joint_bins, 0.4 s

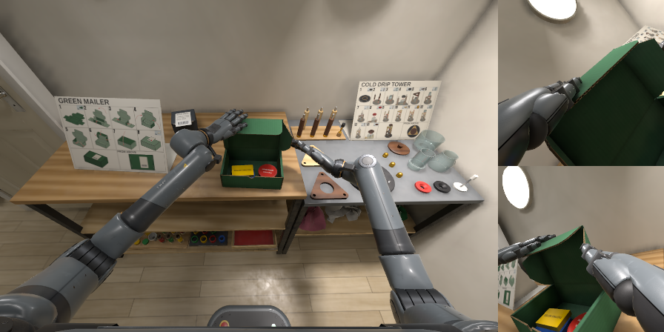R joints 10 24 3 94 92 -61 -3, 583 -160 926, -7 90 -42, 96 18 23, 28, tips 58 103 74, 33 142 98, 6 153 101, -22 144 97. L joints 26 30 -33 99 24 -34 16, 682 64 963, 46 -27 -84, -71 46 -53, 28, tips 58 -103 74, 33 -143 96, 6 -153 101, -22 -144 97. Torso joints 682. Base. Head 0 49. Camera 126 0 1434, 66 0 -75, 0 -100 0

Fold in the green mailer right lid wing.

101 106 102 173 65 174 173 77 128 128 128 128 128 126 128 128 128 128 128 128 128 128 128 127 128 128 128 69 129 128 127 128 128 128 128 128 128 128 128 128 128 128 128 128 128 128
